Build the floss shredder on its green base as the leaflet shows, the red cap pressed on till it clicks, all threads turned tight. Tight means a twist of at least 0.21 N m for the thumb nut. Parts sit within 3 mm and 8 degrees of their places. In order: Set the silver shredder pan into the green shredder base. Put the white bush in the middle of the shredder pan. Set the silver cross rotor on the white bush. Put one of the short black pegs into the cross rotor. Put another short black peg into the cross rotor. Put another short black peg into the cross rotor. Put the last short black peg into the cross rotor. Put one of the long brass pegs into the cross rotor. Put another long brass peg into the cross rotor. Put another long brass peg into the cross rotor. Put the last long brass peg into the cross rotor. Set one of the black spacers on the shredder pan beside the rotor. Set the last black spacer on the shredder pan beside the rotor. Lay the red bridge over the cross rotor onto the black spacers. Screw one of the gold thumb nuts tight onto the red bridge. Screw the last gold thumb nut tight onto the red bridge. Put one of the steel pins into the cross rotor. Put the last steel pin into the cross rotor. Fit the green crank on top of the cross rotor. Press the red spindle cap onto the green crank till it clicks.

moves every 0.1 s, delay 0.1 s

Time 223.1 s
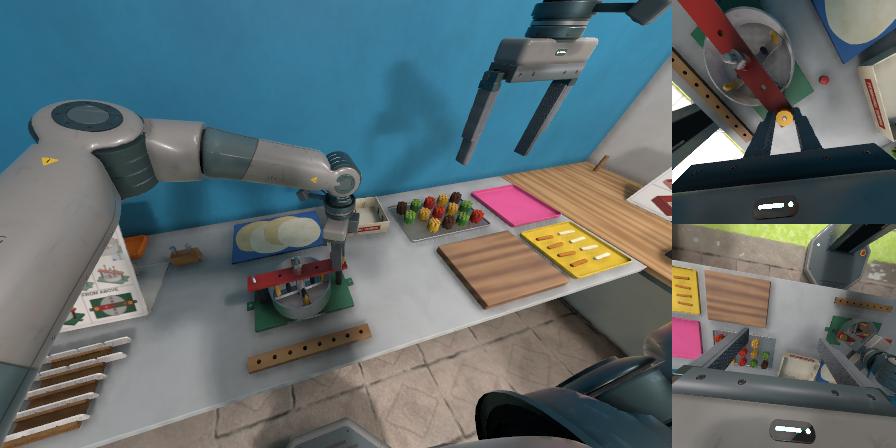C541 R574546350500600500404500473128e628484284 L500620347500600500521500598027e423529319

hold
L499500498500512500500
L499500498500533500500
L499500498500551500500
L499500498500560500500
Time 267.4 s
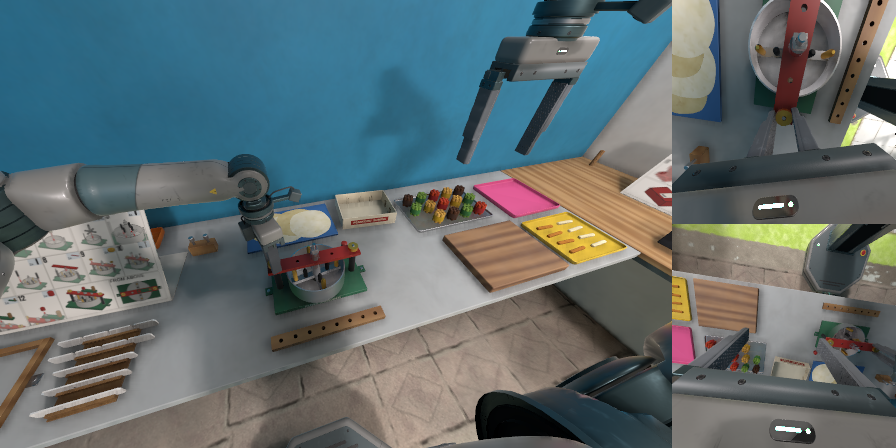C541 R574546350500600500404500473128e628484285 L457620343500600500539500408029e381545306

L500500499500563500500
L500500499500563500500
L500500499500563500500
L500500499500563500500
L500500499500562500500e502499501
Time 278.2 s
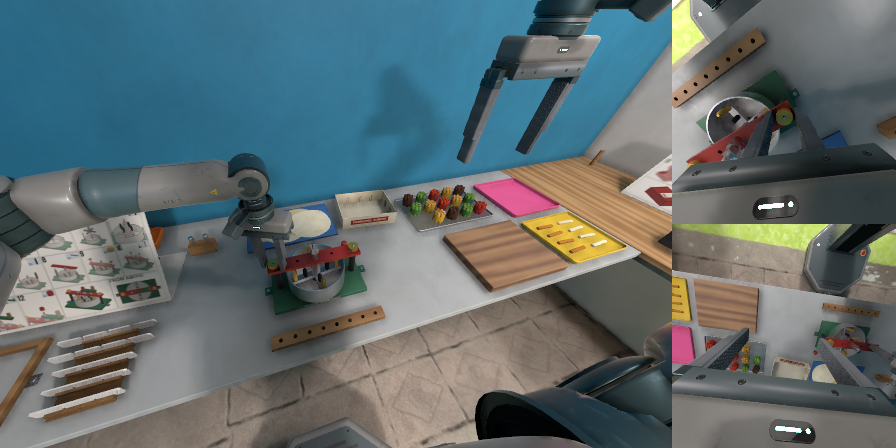C541 R574546350500600500404500473128e628484284 L457619343500600500400500493040e381547306

L499501499500437499500e501495500
L499501499500437500500
L500500499500437500500
L500500499500438500500
L500500499501438500500
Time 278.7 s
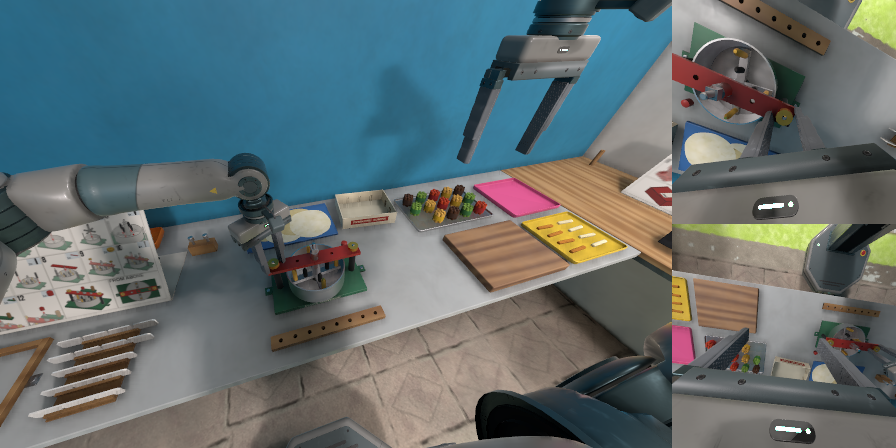C541 R574545350500600500404500473128e628484284 L457619343500600500442500419040e381546306

L499500499501437500500
L499501499501437499500
L499501499500437499500e499495499
L499501498500438499500
L499500499500438500500
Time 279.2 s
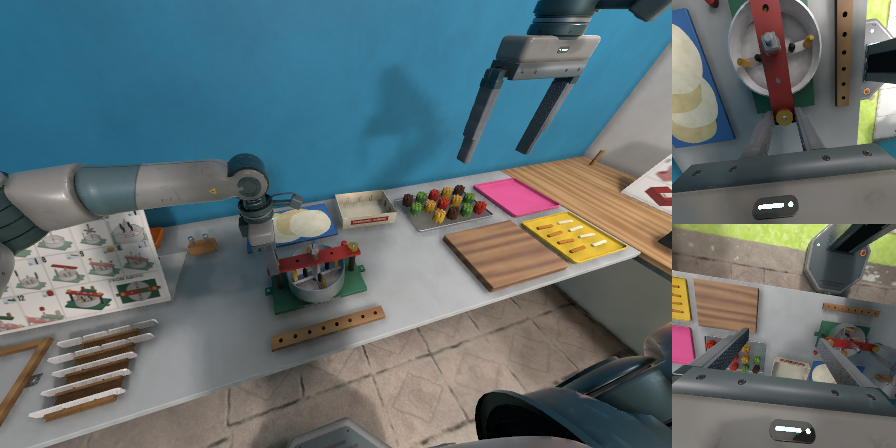C541 R574545350500600500404500473128e628484284 L457619343500600500535500406040e381545306

L500500498500437500500
L500500499500437500500
L500501499500437500500
L499501499501438500500
L499501498501438500500e501494500
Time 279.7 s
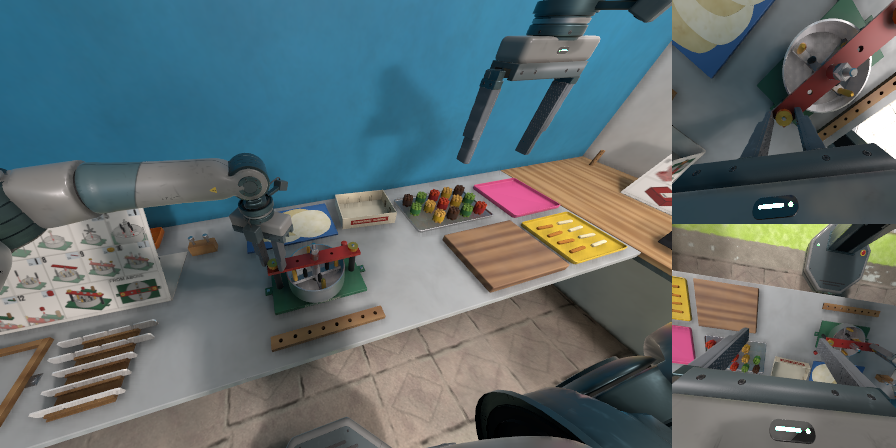C541 R574546350500600500404500473128e628484284 L457619343500600500597500478040e381544306

L499500498500437500500
L499500499500437499500
L500500499500437499500
L499500499500438500500
L499500499500438500500e502492500
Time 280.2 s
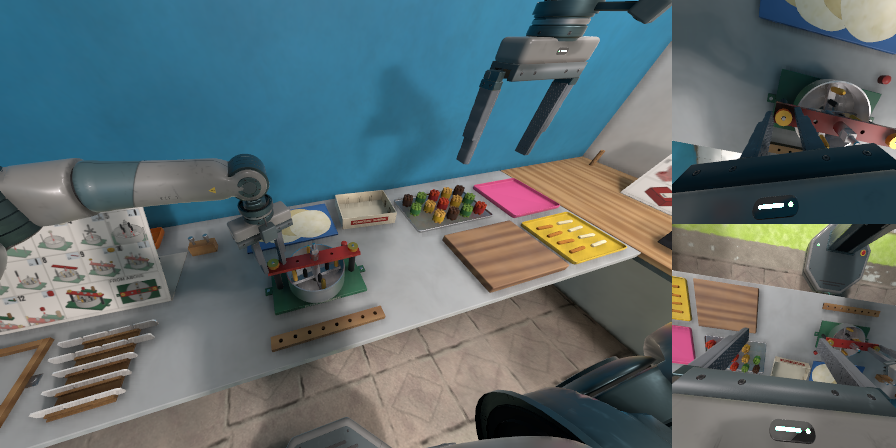C541 R574546350500600500404500473128e628484284 L457620343500600500573500569040e381542306

L499501499500437500500
L500501499500449500500
L500501498500470500500
hold
hold
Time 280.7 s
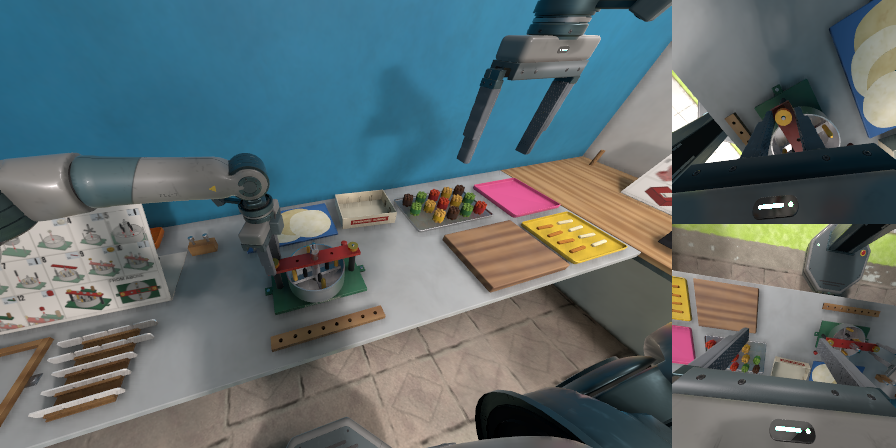C541 R574545350500600500404500473128e628484284 L457619343500600500507500600040e382539306

L499500499
L499500499500500500460
hold
hold
hold
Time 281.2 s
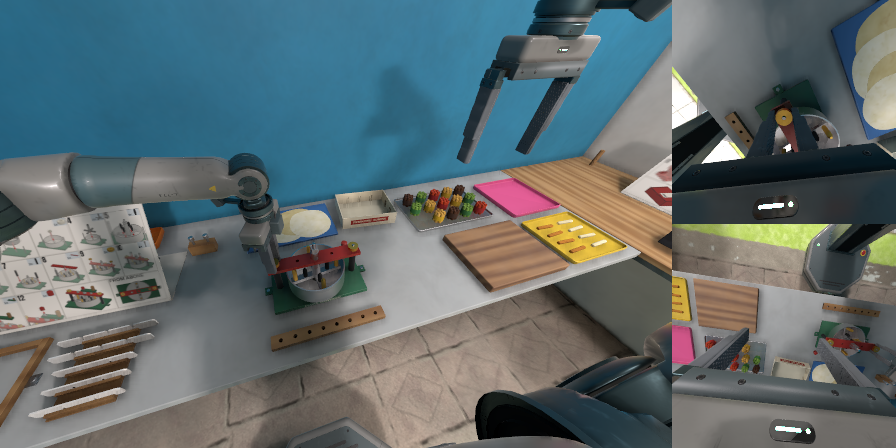C541 R574545350500600500404500473128e628484284 L457619343500600500506500600029e382539306

L499500499501504500500
L499500499501522500500
L499500499500542500500
L499500499500556500500
L499500499500561500500
L499500500500563500500e499503500
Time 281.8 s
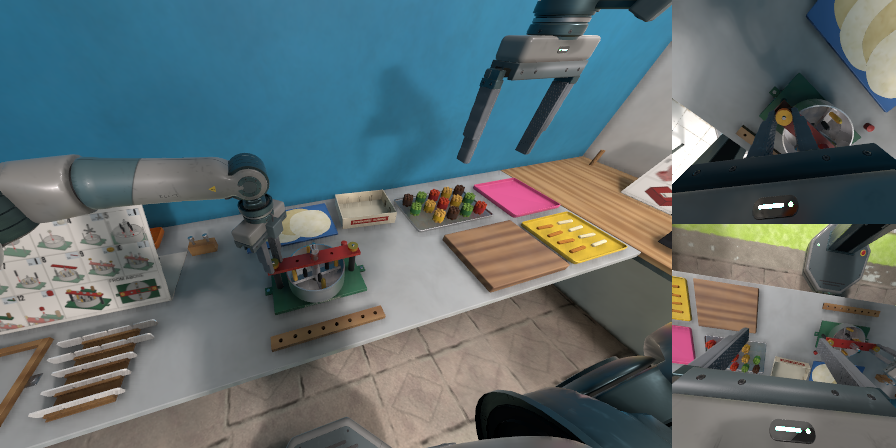C541 R574545350500600500404500473128e628484284 L457619343500600500547500589029e382541306

L499500500500563500500
L500500500500563500500
L500500500500562500500
L500500500500562500500e500500500
L499500500500563500500
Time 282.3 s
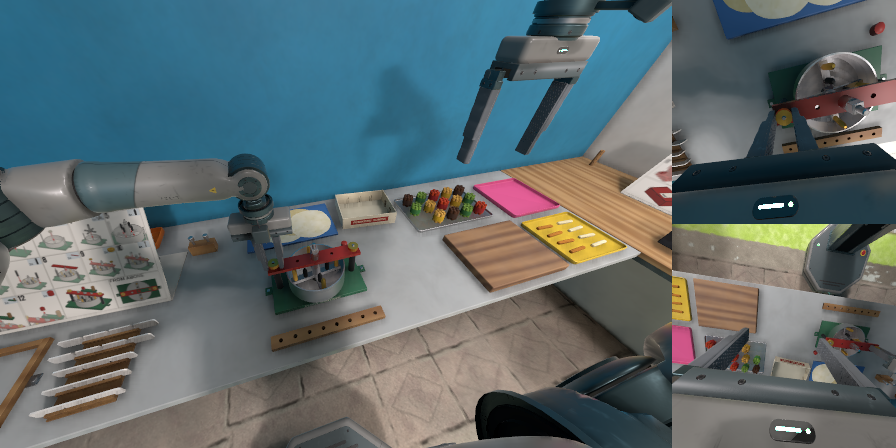C541 R574546350500600500404500473128e628484285 L457619343500600500599500510029e381543306

L500500500500563500500
L500500500500563500500
L500500500500562500500
L500500500501563500500
L500500499501563500500e500500500
